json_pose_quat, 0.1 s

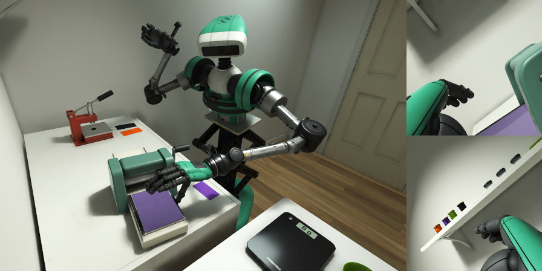R 422 -18 1280, 28 96 3, 87 -27 42, 96, tips 15 -12 123, 21 106 124, 4 106 125, -13 107 122, -28 104 102. L 646 384 906, 70 -11 -70, -69 12 -71, 96, tips 16 14 122, 21 -106 124, 4 -106 125, -13 -107 122, -28 -104 102. Camera 874 792 1325, -58 -67 -45, -78 63 7
{"right": {"position": [0.422, -0.018, 1.280], "rotation": [0.296, -0.454, -0.529, -0.653], "gripper": 0.096, "thumb": [0.015, -0.012, 0.123], "index": [0.021, 0.106, 0.124], "middle": [0.004, 0.106, 0.125], "ring": [-0.013, 0.107, 0.122], "little": [-0.028, 0.104, 0.102]}, "left": {"position": [0.646, 0.384, 0.906], "rotation": [0.253, -0.597, 0.704, -0.291], "gripper": 0.096, "thumb": [0.016, 0.014, 0.122], "index": [0.021, -0.106, 0.124], "middle": [0.004, -0.106, 0.125], "ring": [-0.013, -0.107, 0.122], "little": [-0.028, -0.104, 0.102]}}

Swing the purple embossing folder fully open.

{"right": {"position": [0.422, -0.019, 1.280]}, "left": {"position": [0.650, 0.383, 0.925], "rotation": [0.254, -0.596, 0.703, -0.292], "thumb": [0.016, 0.006, 0.125]}}
